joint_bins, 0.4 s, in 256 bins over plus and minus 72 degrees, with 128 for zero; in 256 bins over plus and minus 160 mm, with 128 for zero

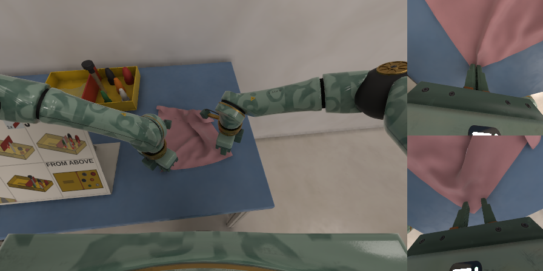R joints 81 18 -115 88 -122 73 -16, 427 -76 22, -1 0 -100, 94 -33 -1, 28. L joints 84 29 -123 109 86 -68 -104, 356 133 20, 1 0 -100, -52 -85 0, 2. Torso joints 420. Base. Head 0 57. Camera 110 0 593, 54 0 -84, 0 -100 0

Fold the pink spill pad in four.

127 128 128 127 128 128 128 65 128 127 128 127 129 128 128 4 128 128 128 128 128 128
